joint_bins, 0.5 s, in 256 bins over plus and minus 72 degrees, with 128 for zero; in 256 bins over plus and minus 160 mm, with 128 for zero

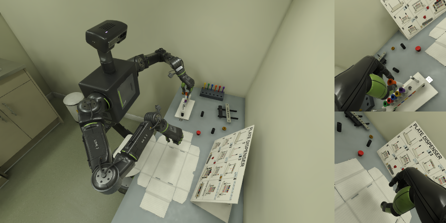R joints 77 48 -79 132 51 -80 64, 413 -105 173, 0 0 -100, 94 33 0, 28, tips 15 17 124, 15 76 125, 6 43 74, -10 40 66, -21 39 59. L joints 29 75 -21 137 63 -78 42, 386 278 200, 1 1 -100, -98 18 -1, 3, tips 15 -33 124, 16 -56 125, 7 -45 63, -10 -42 56, -22 -42 51. Torso joints 425. Base. Camera 525 -574 897, -22 66 -72, 95 32 1

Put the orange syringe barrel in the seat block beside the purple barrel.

128 128 128 128 128 128 128 73 128 128 128 128 128 128 128 128 128 128 128 128 128 128 128 115 129 123 129 114 140 131 0 128 128 128 128 128 128 128 128 128 128 128 128 128 128 128 128 128 128 128
